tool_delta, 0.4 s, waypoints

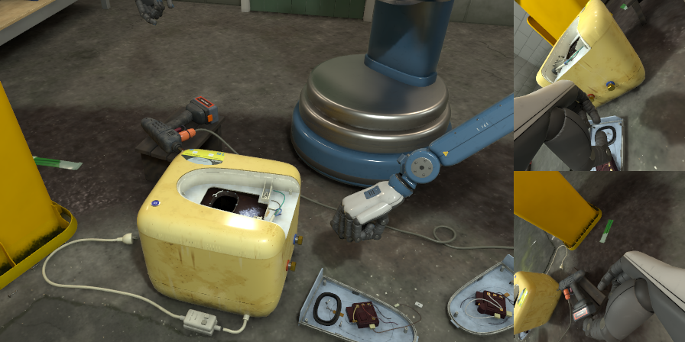R -364 585 1734, 56 41 -72, -74 64 -21, 43, tips 21 22 177, 21 111 178, 9 62 105, -14 57 94, -31 55 85. L 271 905 855, -3 99 -16, 100 3 2, 7, tips 25 -46 154, 25 -87 156, 9 -62 105, -14 -57 94, -30 -55 85. Camera 1076, 0 61 79, 100 0 0

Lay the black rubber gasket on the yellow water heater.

R500500500500500500499t500500500i500501500m500500499r500500500l501500499 L432479588494505487500t500501500i499500500m500500500r500501499l501500499
